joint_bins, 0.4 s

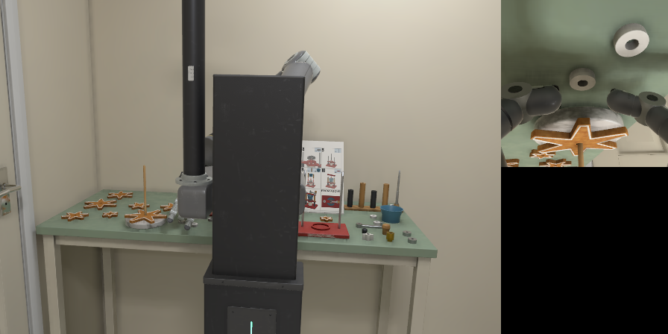R joints 20 60 56 128 -71 27 -116, 368 310 20, -15 39 -91, -98 -18 9, 39, tips 0 -32 158, 30 124 158, 0 30 160, -30 123 158. Torso joints 836. Base. Camera -1032 -82 491, 98 10 -19, 11 -99 2

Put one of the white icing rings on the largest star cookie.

126 130 124 127 126 126 129 27 128 138 128 128 128 128 128 118 128 128 129 128 128 128 128 128
